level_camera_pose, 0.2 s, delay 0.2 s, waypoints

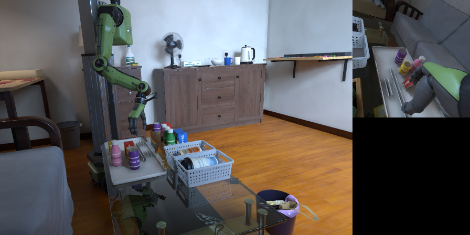R -206 354 1193, 8 99 9, -52 12 -85, 58, tips 15 11 124, 24 83 125, 7 83 126, -10 40 66. Base. Camera 903, -1 24 97, 100 4 0
R448588548508599509448512415058t500500500i500500500m500500500r500500500 B500500500

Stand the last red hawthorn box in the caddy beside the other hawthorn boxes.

R446588544507600504435508424058
